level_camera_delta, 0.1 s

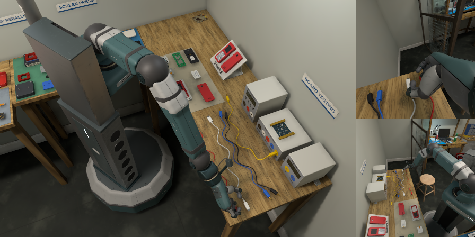R 210 1070 346, 78 63 -1, -14 16 -98, 17, tips 17 25 106, 17 69 107, 6 44 75. Base. Camera 1908, -2 83 56, 100 2 0

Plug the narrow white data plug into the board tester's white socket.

R504503502500499501501t500500500i500500500m500500500
